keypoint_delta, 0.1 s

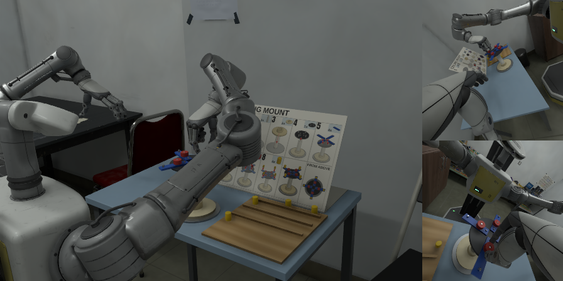R -40 423 1194, 0 100 0, -88 0 -48, 8, tips 16 33 134, 17 67 135, 7 47 78, -11 44 69. L -411 377 1430, 0 100 0, -93 0 38, 104, tips 6 35 118, 25 -136 118, 7 -137 118, -12 -138 114. Base. Camera 611, -1 31 95, 100 5 0

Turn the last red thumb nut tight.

R500501500493500495508500504t501515495i503484495m500500497r500500497 L500500500t500500500m500500500r500500500 B500500500
